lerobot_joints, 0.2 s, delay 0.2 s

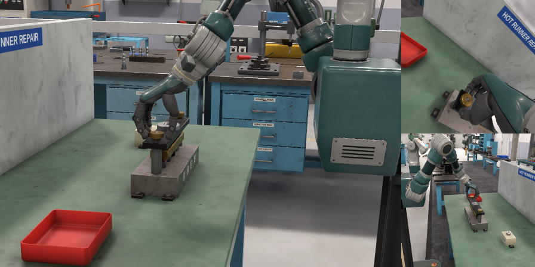R joints 152 12 -138 124 90 -42 101, 460 9 144, -1 1 -100, 100 0 -1, 38, tips 15 20 124, 21 73 125, 4 74 125, -12 74 122, -28 76 110. Torso joints 574. Base. Camera 170 1202 450, 15 -96 -24, -99 -16 2
{"j1.pos": 151.7, "j2.pos": 11.9, "j3.pos": -137.6, "j4.pos": 123.9, "j5.pos": 90.2, "j6.pos": -42.2, "j7.pos": 101.4, "grip.pos": 40, "thumb_x.pos": 15.0, "thumb_y.pos": 20.0, "thumb_z.pos": 124.4, "index_x.pos": 20.8, "index_y.pos": 73.1, "index_z.pos": 125.3, "middle_x.pos": 3.5, "middle_y.pos": 73.5, "middle_z.pos": 125.4, "ring_x.pos": -12.5, "ring_y.pos": 73.9, "ring_z.pos": 121.9, "little_x.pos": -27.6, "little_y.pos": 76.2, "little_z.pos": 109.6, "t1.pos": 574.1, "forward.pos": 0.0, "left.pos": 0.0, "turn_left.pos": 0.0}

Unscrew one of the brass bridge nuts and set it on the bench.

{"j1.pos": 135.5, "j2.pos": 6.6, "j3.pos": -121.5, "j4.pos": 108.0, "j5.pos": 105.3, "j6.pos": -85.9, "j7.pos": 138.4, "grip.pos": 40, "thumb_x.pos": 15.2, "thumb_y.pos": 20.1, "thumb_z.pos": 124.4, "index_x.pos": 20.8, "index_y.pos": 73.2, "index_z.pos": 125.3, "middle_x.pos": 3.6, "middle_y.pos": 73.6, "middle_z.pos": 125.4, "ring_x.pos": -12.4, "ring_y.pos": 74.0, "ring_z.pos": 121.9, "little_x.pos": -27.6, "little_y.pos": 76.4, "little_z.pos": 109.6, "t1.pos": 573.2, "forward.pos": 0.0, "left.pos": 0.0, "turn_left.pos": 0.0}
